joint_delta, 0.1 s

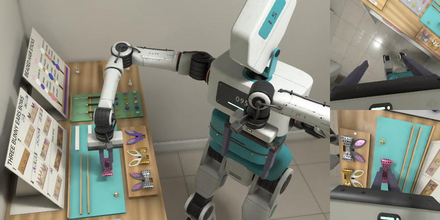R joints 95 63 -108 98 -90 76 -15, 458 -363 62, 1 0 -100, 76 -65 1, 17. L joints 134 37 -98 108 129 -97 72, 347 136 358, 0 0 -100, 0 -100 0, 128. Torso joints 364. Base. Camera 1140 437 1235, -60 -47 -65, -64 77 4

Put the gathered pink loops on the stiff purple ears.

R511589497609477518523483 B500500500
